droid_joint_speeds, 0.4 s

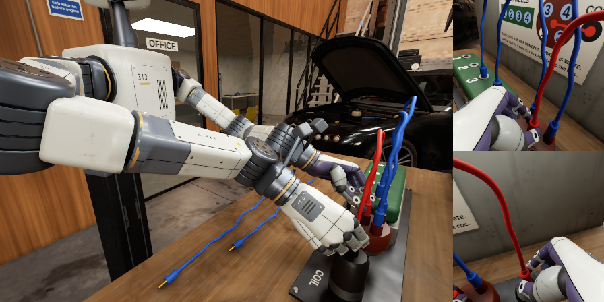R joints 83 45 -107 100 20 -58 153, 676 -201 940, 55 45 -71, 63 -78 0, 1, tips 18 36 124, 16 59 125, 7 46 63, -10 43 56, -22 42 51. L joints 55 -1 -63 68 -4 -71 121, 713 -88 945, 51 -47 -72, -71 -70 -5, 1, tips 19 -36 123, 18 -60 125, 7 -45 63, -10 -43 56, -22 -42 51. Torso joints 717. Base. Camera 582 -568 1202, -34 89 -30, 94 35 -3

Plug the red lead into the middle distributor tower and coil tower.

[0.02, 0.02, 0.02, 0.03, 0.03, -0.02, -0.03, 1.00, 0.000, 0.000, 0.000, 0.000, 0.000, 0.000, 0.000, 0.000, 0.000, 0.000, 0.000, 0.000, 0.000, 0.000, 0.000, 0.01, 0.01, 0.02, 0.05, 0.01, -0.05, -0.02, 1.00, 0.000, 0.000, 0.000, 0.000, 0.000, 0.000, 0.000, 0.000, 0.000, 0.000, 0.000, 0.000, 0.000, 0.000, 0.000, -0.001, 0.000, 0.000, 0.000]
